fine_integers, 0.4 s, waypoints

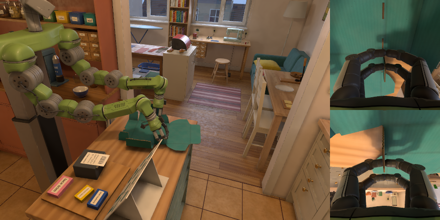R 744 -64 57, 51 3 -86, -6 100 0, 0, tips 19 -8 130, 18 6 130, -18 5 129, -18 -5 129. L 653 156 56, -6 6 -100, -6 100 7, 0, tips 18 8 130, 18 -5 130, -18 -7 131, -18 8 131. Base. Camera 883 -1007 808, -13 85 -51, 98 17 3
74371,-6411,5672,-723,25993,223,0,1927,-787,12994,1842,605,12984,-1842,525,12908,-1842,-484,12937,65328,15603,5608,896,-30779,-1012,0,1808,764,13026,1842,-507,13037,-1842,-727,13123,-1842,779,13136,0,0,0

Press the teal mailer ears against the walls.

74323,-6419,5727,-699,25973,207,0,1881,853,11753,1842,-1782,11047,-1842,-1845,11074,-1842,1883,10966,65252,15585,5598,892,-30821,-1019,0,1808,660,12927,1842,-306,12842,-1842,-229,12814,-1842,296,12833,-1,13,2
